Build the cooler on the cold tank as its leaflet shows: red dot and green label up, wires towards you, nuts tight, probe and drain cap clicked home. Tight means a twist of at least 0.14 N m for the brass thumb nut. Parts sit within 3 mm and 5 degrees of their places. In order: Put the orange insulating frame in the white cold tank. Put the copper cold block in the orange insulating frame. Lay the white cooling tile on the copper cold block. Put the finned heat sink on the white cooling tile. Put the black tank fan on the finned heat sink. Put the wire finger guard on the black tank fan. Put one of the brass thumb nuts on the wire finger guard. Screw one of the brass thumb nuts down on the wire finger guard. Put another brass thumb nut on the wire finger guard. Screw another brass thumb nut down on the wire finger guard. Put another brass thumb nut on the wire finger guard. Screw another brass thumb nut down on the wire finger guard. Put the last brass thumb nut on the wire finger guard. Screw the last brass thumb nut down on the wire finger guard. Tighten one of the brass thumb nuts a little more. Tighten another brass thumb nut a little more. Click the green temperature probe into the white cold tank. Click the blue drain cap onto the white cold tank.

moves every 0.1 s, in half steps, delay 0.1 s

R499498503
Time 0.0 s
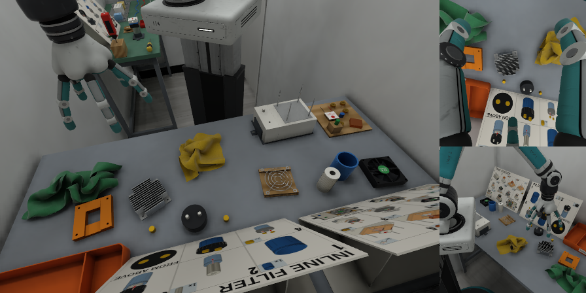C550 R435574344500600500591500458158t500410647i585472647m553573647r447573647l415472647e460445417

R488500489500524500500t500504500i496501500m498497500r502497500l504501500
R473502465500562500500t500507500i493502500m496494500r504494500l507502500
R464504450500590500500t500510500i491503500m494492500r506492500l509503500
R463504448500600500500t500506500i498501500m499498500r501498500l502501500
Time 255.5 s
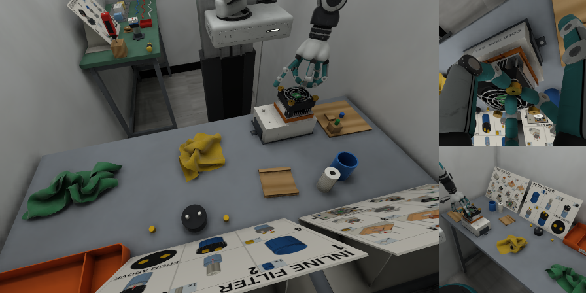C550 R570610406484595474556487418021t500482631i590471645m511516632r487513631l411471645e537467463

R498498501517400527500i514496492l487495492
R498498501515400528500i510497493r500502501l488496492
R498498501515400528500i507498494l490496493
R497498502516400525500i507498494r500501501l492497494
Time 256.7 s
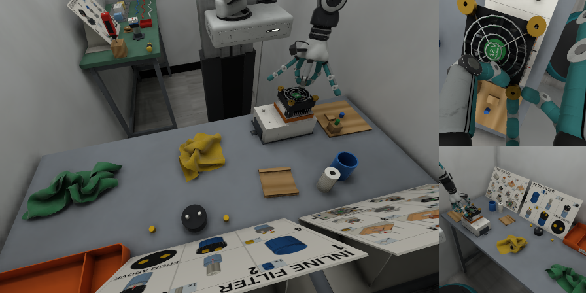C550 R570610406484596475520528594024t500480633i611464631m512516633r488516633l388464630e537467463

R498498501516400525500i502499498
R496498500514400526500
R496498500514400526500
R498498501516400525500i503499497l498499498
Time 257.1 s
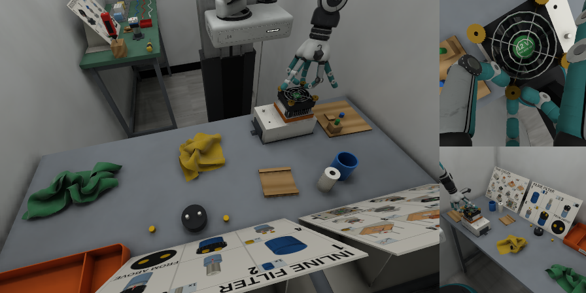C550 R570610406484595475446513583024t500480633i610464631m512516633r488516633l389464631e537467463

R498498501514416522500t500503500m498497500
R498498501507454512500t500505500m496496500
Rt500505500m496495500
Rt500501499m499499499r501499500
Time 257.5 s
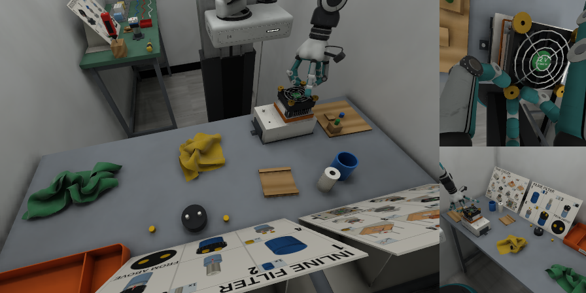C550 R571610406484596475413499549019t500483633i611464631m510514633r488516633l387463629e537467463

Rt500502497i501500499m499498497r502497498l501500501
Rt500504496i497501502m498497496r503496497l505501504
Rt500505496i494502505m497496496r503496497l508503507
R497498502497516495500t500504498i494502505m498497498r502497498
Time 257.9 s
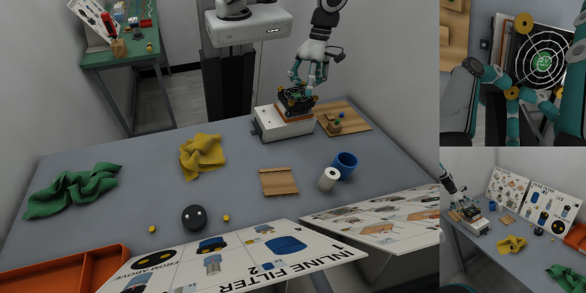C550 R570610406485596475413499550016t500485632i606466636m509512632r490514631l392465633e537467463

R497496502491554486500i496501503l506502505
R497496502486586478500i498501502l506502505
R498498501483598473500t500504497l506502504
R498498501483600473500t500505496i499500500m497497497r502496498
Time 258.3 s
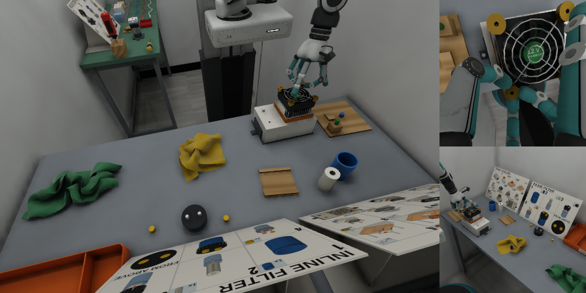C550 R570610406484595475451515586016t500485632i600467640m510512632r490514631l399467639e537467463

R498498501485600472500t500506496m496497497
R500498500485600472500i498501501r502495498l504501503
R500498500483600473500i495502503l506502503
R499498498484600475500t500506495i494502503l504501502
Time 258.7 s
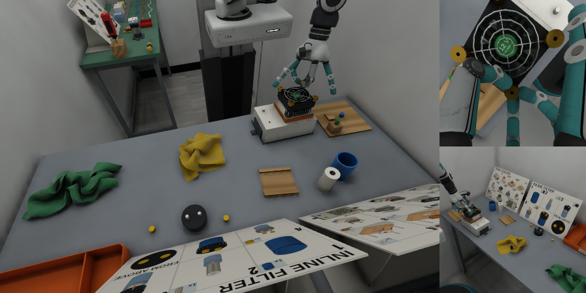C550 R570610406485596475525528592015t500485633i598468641m509512631r491514631l404469642e537467463

R499498498484602475500r502495497l500500499
R499498498483602473500i496501502m497498499l502501501
R499498498483600473500i496502502l504501502
R499498498485600472500
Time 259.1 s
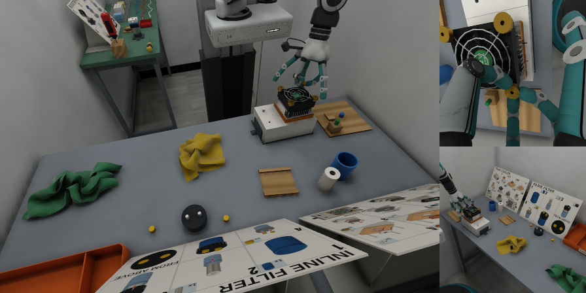C550 R570610406484595475585526546015t500485632i592470644m509512631r490514632l407470643e537467463

R498498497485600472500
R498498497483600473500l502501501
R498498497483600473500
R498500497483602473500
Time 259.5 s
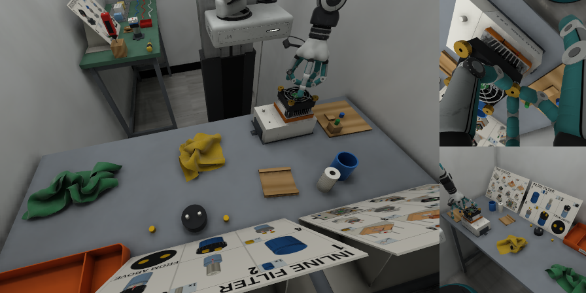C550 R570610406485595474596508473015t500486632i590471645m510512631r490513632l410471645e537467463

R498500497486602474500
R498498497486600474500m495498499l501500500
R498498497485600472500
R498500497483600473500
